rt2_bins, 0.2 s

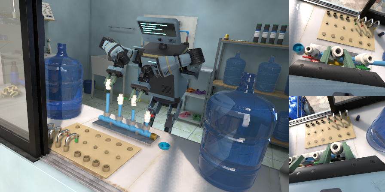R 636 -102 285, 67 -1 -74, -1 -100 0, 37. L 636 98 225, 66 0 -75, 1 -100 0, 37. Base. Camera 1628 699 608, -84 -45 -29, -50 86 10

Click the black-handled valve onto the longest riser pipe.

0 128 128 127 128 128 128 193 128 128 126 128 128 128 254 128 128 128
